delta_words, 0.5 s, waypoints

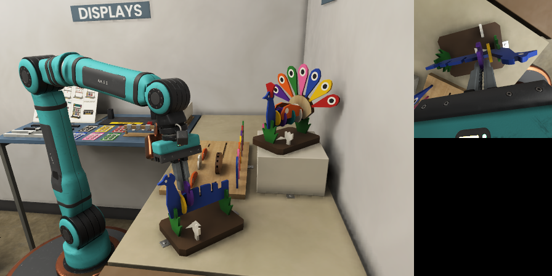R -74 363 647, 11 98 -18, -84 0 -54, 5. Camera 1351, -1 35 94, 100 4 0

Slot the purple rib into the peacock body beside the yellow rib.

R right 1 down 25 close 5
